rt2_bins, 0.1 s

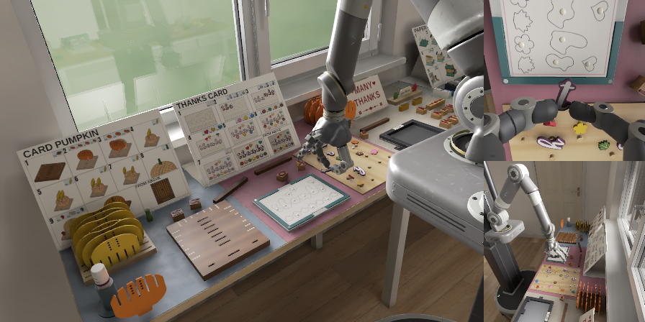R 486 16 68, 6 0 -100, 100 4 6, 12, tips 0 -20 158, 30 109 169, 0 15 160, -30 105 172. Base. Camera -277 681 701, 78 -37 -51, -48 -87 -10

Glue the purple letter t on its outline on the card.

0 126 145 128 128 128 103 255 128 128 128 128 128 128 128 128 128 128 128 128 128 128 128
